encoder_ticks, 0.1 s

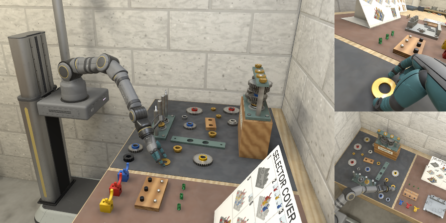R joints 15 70 -29 63 31 6 52, 631 -357 834, 57 6 -82, 10 -99 0, 31, tips 13 10 104, 13 70 106, 5 37 63. Torso joints 555. Base. Camera 842 -1286 1478, -19 89 -41, 98 21 0
2214,2849,1717,2760,2406,2111,2639,31,13,10,104,13,70,106,5,37,63,555,0,0,2048

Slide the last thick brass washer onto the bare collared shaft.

2214,2849,1717,2760,2406,2111,2639,26,12,14,104,13,64,105,5,37,63,555,0,0,2048
